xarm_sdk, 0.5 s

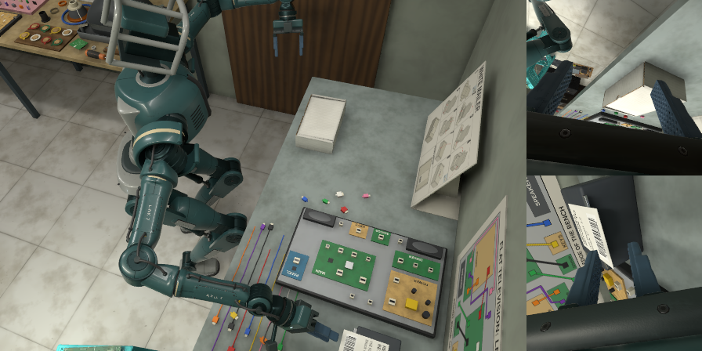R 421 -703 804, 77 -38 -51, -45 23 -86, 30. L 469 336 871, -6 -53 -85, 99 -13 0, 85. Base. Camera 305 -946 1876, 0 58 -81, 99 -11 -7
right.set_servo_cartesian([421.2, -703.2, 804.1, -120.3, 0.1, -116.6])
right.set_gripper_position(231)
left.set_servo_cartesian([469.5, 336.0, 871.1, 179.8, 32.2, 82.6])
left.set_gripper_position(653)
base.move(0.0, 0.0, 0.0)

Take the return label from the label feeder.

right.set_servo_cartesian([442.1, -717.4, 801.4, -120.4, 0.2, -116.6])
left.set_servo_cartesian([469.5, 335.9, 871.1, 179.8, 32.2, 82.6])
